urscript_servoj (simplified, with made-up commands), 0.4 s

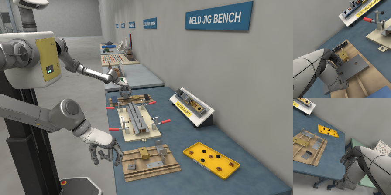R joints 7 95 -48 121 22 -33 80, 489 -499 187, 0 0 -100, 100 -9 0, 58, tips 13 14 134, 25 88 136, 6 88 136, -11 44 71. L joints -13 59 -14 103 29 -42 41, 469 567 51, -1 0 -100, -98 -21 1, 48, tips 13 -19 134, 25 -83 135, 7 -83 136, -11 -46 61. Torso joints 915. Base. Camera 633 -1065 649, 2 93 -36, 100 -3 -3
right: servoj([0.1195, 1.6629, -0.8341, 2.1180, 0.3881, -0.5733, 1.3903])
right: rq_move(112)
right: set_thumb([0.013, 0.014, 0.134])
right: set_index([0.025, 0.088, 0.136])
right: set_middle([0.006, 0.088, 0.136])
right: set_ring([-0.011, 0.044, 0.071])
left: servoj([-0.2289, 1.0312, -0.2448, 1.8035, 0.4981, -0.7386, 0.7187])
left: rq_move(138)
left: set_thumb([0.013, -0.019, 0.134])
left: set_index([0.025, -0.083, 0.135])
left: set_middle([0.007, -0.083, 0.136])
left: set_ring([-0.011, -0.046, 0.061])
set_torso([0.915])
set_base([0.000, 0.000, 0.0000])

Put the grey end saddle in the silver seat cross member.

right: servoj([0.1198, 1.6661, -0.8335, 2.1193, 0.3902, -0.5720, 1.3906])
right: set_thumb([0.012, 0.014, 0.134])
right: set_middle([0.006, 0.089, 0.136])
left: servoj([-0.2377, 1.1597, -0.2462, 1.9309, 0.6076, -0.7454, 0.6782])
left: rq_move(175)
left: set_thumb([0.015, -0.051, 0.126])
left: set_index([0.024, -0.066, 0.132])
left: set_middle([0.006, -0.066, 0.131])
set_torso([0.914])
set_base([0.000, 0.000, -0.0002])
